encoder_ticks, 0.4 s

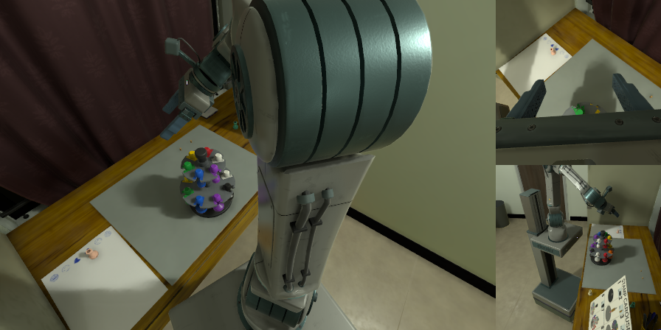R joints 53 -2 34 116 52 74 73, 459 45 360, 26 69 -67, 94 -35 -1, 90. Torso joints 558. Base. Camera -10 110 696, 56 -34 -75, -52 -85 0
2655,2020,2440,3370,2640,2885,2875,90,558,0,0,2048

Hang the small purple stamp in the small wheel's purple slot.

done
